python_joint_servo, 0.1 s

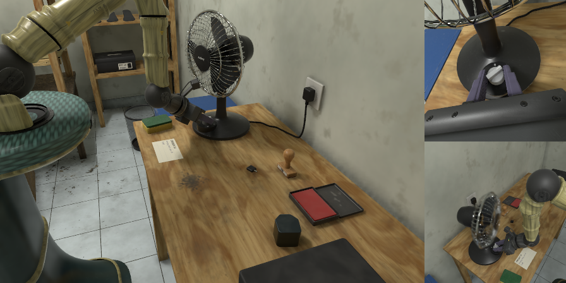R joints -26 58 -8 129 -4 -60 8, 555 177 54, 74 29 -61, 36 -93 0, 31. Torso joints 657. Camera 265 -722 533, 28 81 -52, 94 -33 0
arm.servo_j([-0.451, 1.013, -0.141, 2.257, -0.078, -1.048, 0.137])
arm.gripper.move(0.031)
torso.move(0.657)

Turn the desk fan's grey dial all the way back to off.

arm.servo_j([-0.375, 1.015, -0.156, 2.238, -0.310, -1.054, 0.114])
arm.gripper.move(0.000)
